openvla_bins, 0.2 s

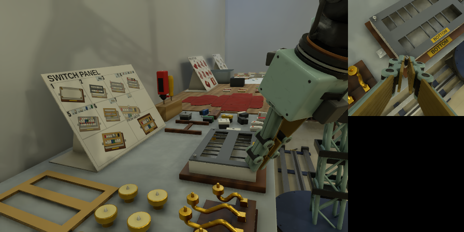R 180 92 495, -16 72 68, 92 -15 37, 8. Base. Camera 304, -5 -96 -26

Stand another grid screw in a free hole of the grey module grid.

128 129 128 128 128 128 10 128 128 128
